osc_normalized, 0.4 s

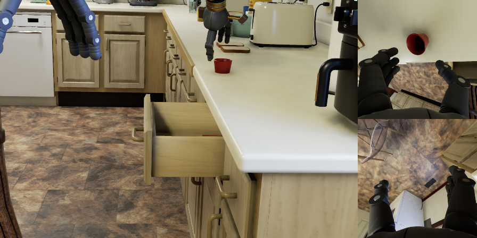R 699 -237 391, 0 0 -100, 0 100 0, 126, tips 0 -75 145, 23 74 147, 0 74 147, -23 74 147. L 327 653 278, -26 41 -88, 27 -84 -47, 80, tips 0 50 145, 23 -48 147, 0 -48 147, -23 -48 147. Camera 1277 -625 500, -62 73 -28, 75 66 3

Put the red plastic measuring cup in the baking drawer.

[0.000, 0.000, 0.000, 0.000, 0.000, 0.000, -1.00, 0.000, 0.000, 0.000, 0.000, 0.000, 0.000, 0.000, 0.000, 0.000, 0.000, 0.000, 0.000, 0.084, 0.145, 0.001, -0.289, -0.110, 0.283, -0.29, 0.000, 0.000, 0.000, 0.000, 0.000, 0.000, 0.000, 0.000, 0.000, 0.000, 0.000, 0.000]
